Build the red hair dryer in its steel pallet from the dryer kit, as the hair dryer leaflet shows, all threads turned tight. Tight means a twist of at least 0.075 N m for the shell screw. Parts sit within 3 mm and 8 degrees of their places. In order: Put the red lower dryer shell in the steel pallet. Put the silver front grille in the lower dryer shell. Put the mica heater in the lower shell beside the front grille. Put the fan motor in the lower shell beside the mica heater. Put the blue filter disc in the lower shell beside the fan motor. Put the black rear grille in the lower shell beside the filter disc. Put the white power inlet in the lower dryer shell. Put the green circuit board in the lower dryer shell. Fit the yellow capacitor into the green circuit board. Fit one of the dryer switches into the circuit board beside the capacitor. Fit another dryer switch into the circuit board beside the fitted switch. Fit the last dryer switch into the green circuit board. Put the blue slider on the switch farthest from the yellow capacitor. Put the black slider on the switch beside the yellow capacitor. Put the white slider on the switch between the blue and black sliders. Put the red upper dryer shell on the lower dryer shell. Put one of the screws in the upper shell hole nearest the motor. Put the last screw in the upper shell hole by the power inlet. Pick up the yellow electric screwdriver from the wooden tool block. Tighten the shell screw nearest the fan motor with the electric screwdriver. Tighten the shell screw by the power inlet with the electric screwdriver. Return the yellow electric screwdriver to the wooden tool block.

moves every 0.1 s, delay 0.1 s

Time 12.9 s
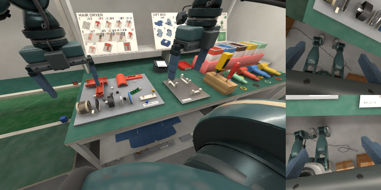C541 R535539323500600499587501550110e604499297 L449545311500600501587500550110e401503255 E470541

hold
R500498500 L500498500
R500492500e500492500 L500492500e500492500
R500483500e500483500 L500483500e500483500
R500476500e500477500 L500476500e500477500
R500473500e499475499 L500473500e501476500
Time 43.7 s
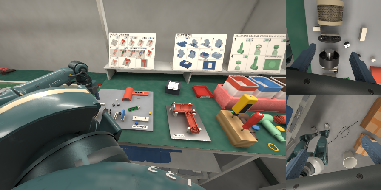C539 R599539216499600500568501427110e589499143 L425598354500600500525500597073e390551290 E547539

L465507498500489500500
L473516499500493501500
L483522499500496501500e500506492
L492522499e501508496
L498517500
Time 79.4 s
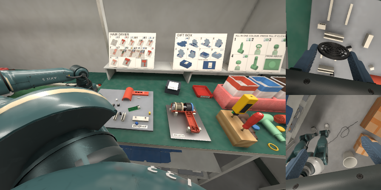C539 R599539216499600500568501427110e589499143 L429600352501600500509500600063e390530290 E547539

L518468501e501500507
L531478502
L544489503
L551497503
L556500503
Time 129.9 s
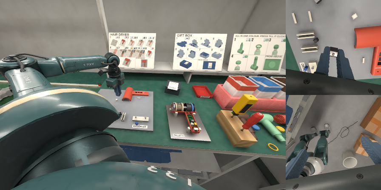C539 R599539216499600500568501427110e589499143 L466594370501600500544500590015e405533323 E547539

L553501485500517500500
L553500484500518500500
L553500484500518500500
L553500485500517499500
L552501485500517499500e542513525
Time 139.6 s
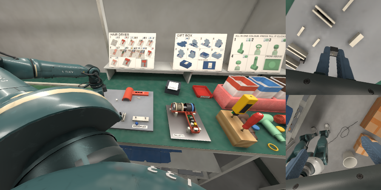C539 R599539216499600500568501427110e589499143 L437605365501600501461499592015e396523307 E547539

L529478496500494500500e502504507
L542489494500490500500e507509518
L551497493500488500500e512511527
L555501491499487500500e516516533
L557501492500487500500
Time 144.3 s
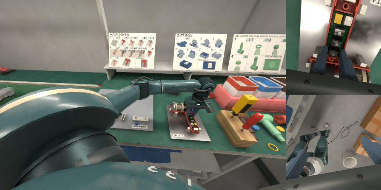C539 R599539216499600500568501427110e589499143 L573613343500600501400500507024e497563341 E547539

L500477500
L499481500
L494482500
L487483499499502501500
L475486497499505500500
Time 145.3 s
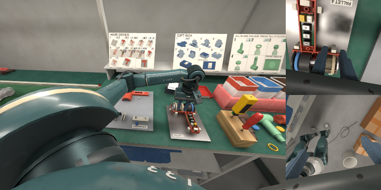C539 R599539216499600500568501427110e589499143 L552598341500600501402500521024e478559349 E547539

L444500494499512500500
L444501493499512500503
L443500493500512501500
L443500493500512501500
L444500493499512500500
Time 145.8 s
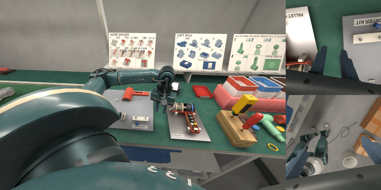C539 R599539216499600500568501427110e589499143 L522598338500600501409500542027e449556349 E547539

L446501494499512500500
L453502495499510501500
L463505496499508501500
L473514497499505500500
L480524497500503500500
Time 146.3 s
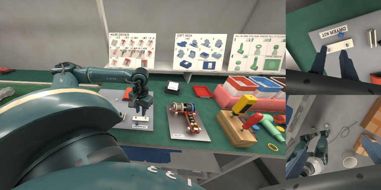C539 R599539216499600500568501427110e589499143 L497599335500600500419500559027e422544339 E547539

L489530498
L497532500
L500530501
L500523500
L499513500
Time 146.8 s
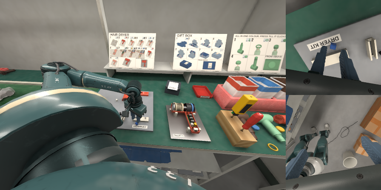C539 R599539216499600500568501427110e589499143 L491614335500600500421500561027e418543336 E547539

L500504500
hold
hold
L500506500500501500500
L500513500
L500515500
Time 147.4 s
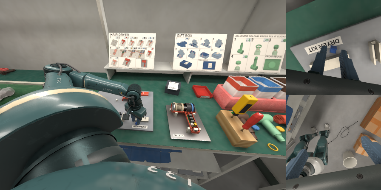C539 R599539216499600500568501427110e589499143 L491618335500600500421500561027e419545336 E547539

L500513500
L500507500
hold
L500500500
L500500500500501499473
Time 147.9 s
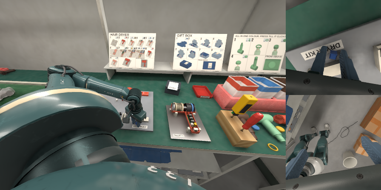C539 R599539216499600500568501427110e589499143 L491623335500600500421500561027e420546337 E547539

hold
L499500500500500500500
hold
hold
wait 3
L500488500
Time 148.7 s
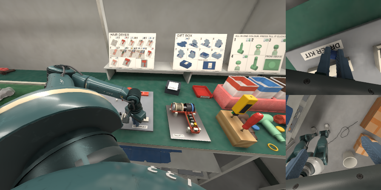C539 R599539216499600500568501427110e589499143 L491623335501600500421500562013e419546337 E547539

L501475500
L502465500
L503461500
L504459501
L507461501500501500500
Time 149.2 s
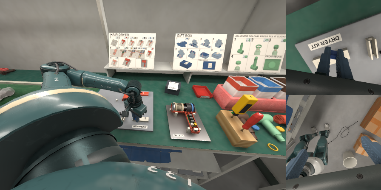C539 R599539216499600500568501427110e589499143 L492610335501600501421500562013e417542336 E547539

L517468502500505500500
L529477503499510501500
L541488505499515501500e546523526
L550497506500518500500e554524525
L555500507501520500500e560523521
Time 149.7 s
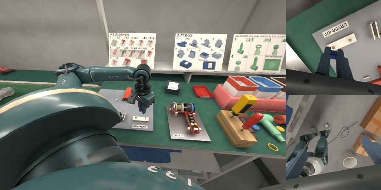C539 R599539216499600500568501427110e589499143 L503595336500600500430500572013e429548343 E547539

L556501506500521500500e560519516
L557501506500521499500
L557501506501521499500
L557500506501521499500
L557501507500522499500
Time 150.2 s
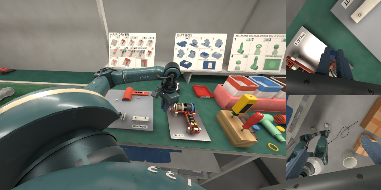C539 R599539216499600500568501427110e589499143 L533595339500600500462500592013e460557350 E547539

L556501507500522499500
L554501507500520499500
L548502506501517499500
L541505505501515499500
L531513505501511499500
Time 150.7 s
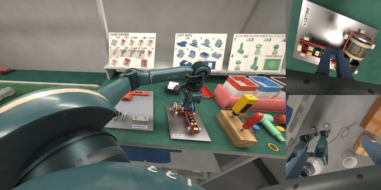C539 R599539216499600500568501427110e589499143 L561595342500600500498500600013e487556347 E547539

L522521504500506499500
L512526503
L504523501500501499500
L500514500
hold
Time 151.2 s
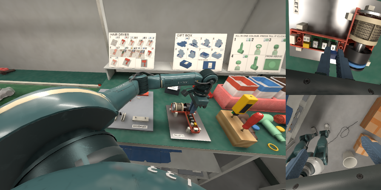C539 R599539216499600500568501427110e589499143 L571605343500600500509500600013e496558343 E547539

hold
hold
L500505501500499500500
L500509501501498500500
L500510500
L500507500
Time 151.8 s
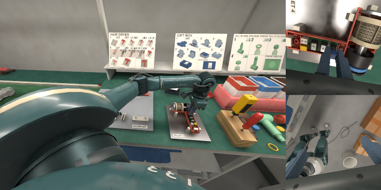C539 R599539216499600500568501427110e589499143 L571608343501600500508499600013e496560343 E547539

hold
hold
hold
L500501500500500500510
L500501500500500500509
hold
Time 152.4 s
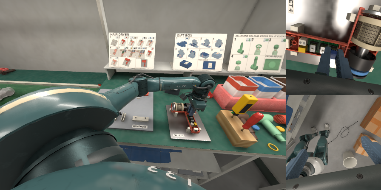C539 R599539216499600500568501427110e589499143 L571609343501600501507499600015e496560343 E547539

hold
L500494500
L500485500
L500481500
L499485500
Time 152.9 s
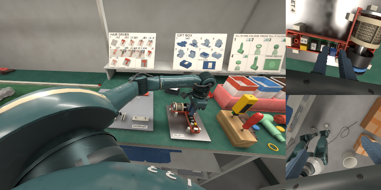C539 R599539216499600500568501427110e589499143 L571606343501600501507499600022e496559343 E547539

L493487501500499500500
L483484502500498500500
L471485504500497500500
L460491504499496501500
L452498505499495501500
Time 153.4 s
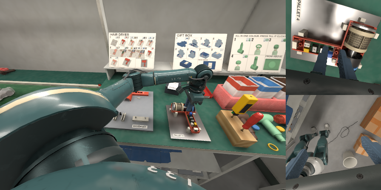C539 R599539216499600500568501427110e589499143 L562598345501600501504499600022e489556346 E547539

L448500506499494500500
L445500506500493500500
L445500505500493501500
L445500505499494501500
L445500506499494501500
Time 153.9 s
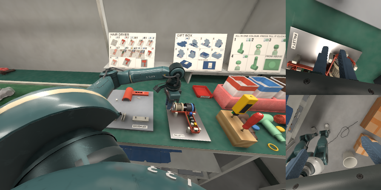C539 R599539216499600500568501427110e589499143 L534598347501600501493499600022e463556350 E547539

L445500506500494500500
L444500506500493500500
L445499506499493501500
L445500506499494501500
L446500506500494500500
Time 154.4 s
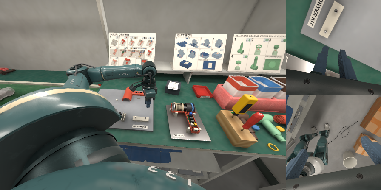C539 R599539216499600500568501427110e589499143 L505598351500600500481500598022e433549345 E547539

L445499505500494500500
L446499505500494501497
L447500506499494501497
L452502506499494500497
L459504504500495500500
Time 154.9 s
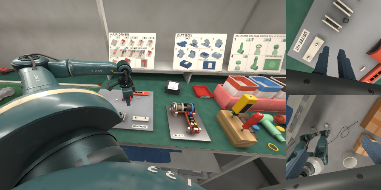C539 R599539216499600500568501427110e589499143 L477598354500600500470500595019e409534328 E547539

L468510503500496501500
L478519502e492495489
L487528502
L495532501
L499531500
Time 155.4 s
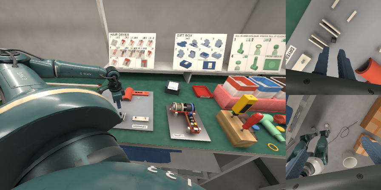C539 R599539216499600500568501427110e589499143 L464608355500600500466500594019e403528319 E547539

L500526500
L500518499
L500508499
hold
hold
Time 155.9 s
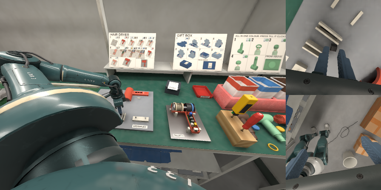C539 R599539216499600500568501427110e589499143 L464617355500600500466500594019e405530323 E547539

L500506501501500499500
L500512501
L500515500500500499500
L500513500
L500507500
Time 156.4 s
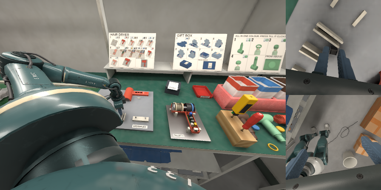C539 R599539216499600500568501427110e589499143 L464622355501600500466500594019e406530324 E547539

L500502500
hold
L500500500500500500481
hold
hold
hold
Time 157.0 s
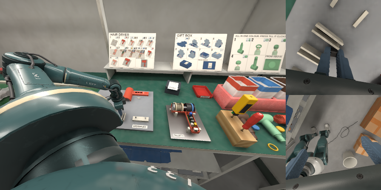C539 R599539216499600500568501427110e589499143 L464623355501600500466500594013e406531324 E547539

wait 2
L501488500
L501475500
L501465500
L503460500
L505459499500501500500
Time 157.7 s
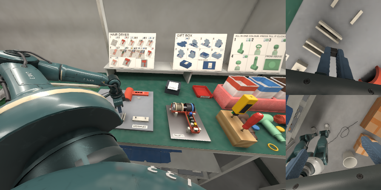C539 R599539216499600500568501427110e589499143 L465614355501600501466500594013e404528321 E547539

L509462498e495500494
L520470496500502500500e503509506
L532481494500503500500
L545492492500505500500
L552498490500506500500
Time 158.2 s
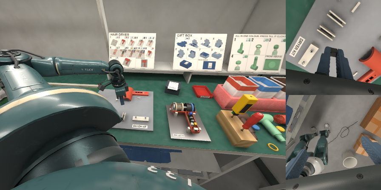C539 R599539216499600500568501427110e589499143 L473597354501600501469499595013e405530322 E547539

L556501489500506500500
L556501489500506500500
L557501489500507500500
L557501488500507500500e553528528
L556500488500506499500e557520523
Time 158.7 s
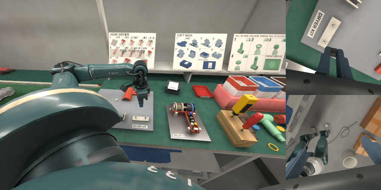C539 R599539216499600500568501427110e589499143 L501596348501600501480500598013e426547341 E547539

L556500488500506499500e558517518
L556500489500507500500e559517513
L556500489500507500500
L556501489501507499500
L556500488501506499500
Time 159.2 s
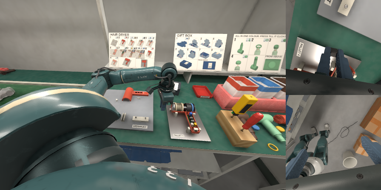C539 R599539216499600500568501427110e589499143 L531597342501600500492500600013e457556350 E547539

L556500488500506499500
L555500489500507500500
L551501490500506499500
L544503491501505499500
L534510493500504499500
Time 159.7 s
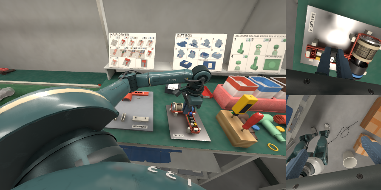C539 R599539216499600500568501427110e589499143 L560597335501600500503500600013e487558347 E547539

L526517496
L516522498500501499500
L506521499
L501514500
hold
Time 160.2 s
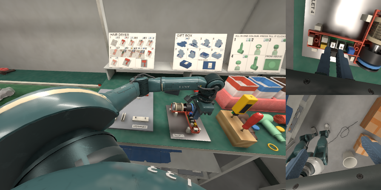C539 R599539216499600500568501427110e589499143 L572605333501600501507499600013e497561342 E547539

hold
hold
L499504499500500501500
L499508499
L499509499
L500507500
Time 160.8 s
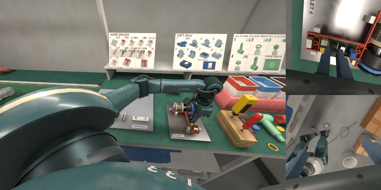C539 R599539216499600500568501427110e589499143 L572608333501600500507499600013e497562342 E547539

L500504500
hold
hold
L500500500499500500510
L500500500499500500509
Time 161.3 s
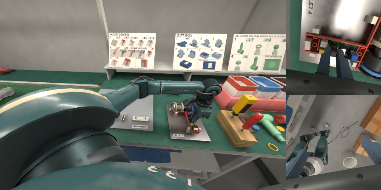C539 R599539216499600500568501427110e589499143 L572610333501600501507499600013e497563342 E547539

L500500500500500500500
hold
L500499500
L500491500
L500483500
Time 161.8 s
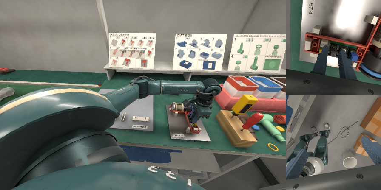C539 R599539216499600500568501427110e589499143 L572610333501600500507500600022e497563342 E547539

L499482500
L497486502
L488486506500502500500
L478484510500505500500
L467488515500508500500
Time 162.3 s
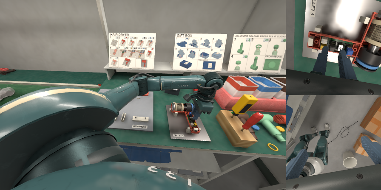C539 R599539216499600500568501427110e589499143 L569602334501600500508500600022e495559343 E547539

L459495519500510501500
L454499522500512501500
L451500523499513500500
L449500523499513500500
L449500523500513501500
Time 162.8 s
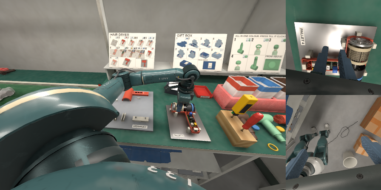C539 R599539216499600500568501427110e589499143 L548598344501600500527499596022e474557350 E547539

L450500523500513501500
L450500523499513501500
L450500523499512500500
L450500523500512500503
L449500524500513501500
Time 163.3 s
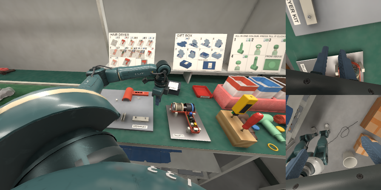C539 R599539216499600500568501427110e589499143 L521598356501600500549500587022e447553349 E547539

L450500523500513501500
L450500523500513500500
L449500523500513500500
L449499524500513500500
L450500524500513500500
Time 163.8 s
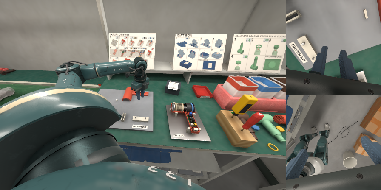C539 R599539216499600500568501427110e589499143 L495599368501600500568500573025e425545341 E547539

L450500523500513501500
L449500523500514501500
L450500523500513500500
L452500522500512500500
L459502519500511500500
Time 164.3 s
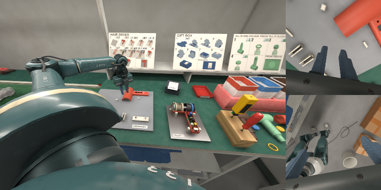C539 R599539216499600500568501427110e589499143 L468599381500600500583500555025e412537331 E547539

L467506516500509500500
L475515512500506501500
L483523508500503501500
L490529504
L497531501
